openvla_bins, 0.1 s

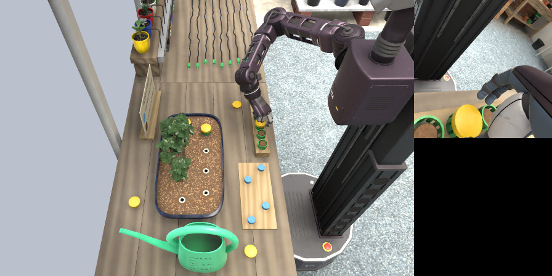R 222 -77 1268, 0 60 80, 70 57 -43, 51, tips 12 8 104, 20 70 105, 5 72 105, -8 34 55, -18 33 50. Base. Camera 1060, -1 -60 -80

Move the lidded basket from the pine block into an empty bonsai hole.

128 128 128 128 128 128 155 128 128 128 128 128 128 128 127 128 128 128 128 128 128 128 128 128 128
